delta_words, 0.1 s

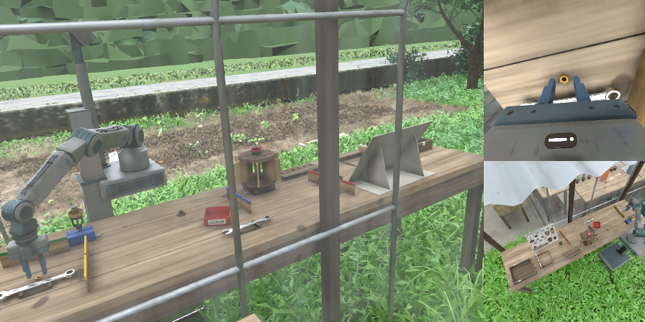R -739 636 1014, 0 100 1, 93 0 37, 36. Base. Camera 1464, -3 29 96, 100 9 0

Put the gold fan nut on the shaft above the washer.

R down 14 tipaway 0 B500500500
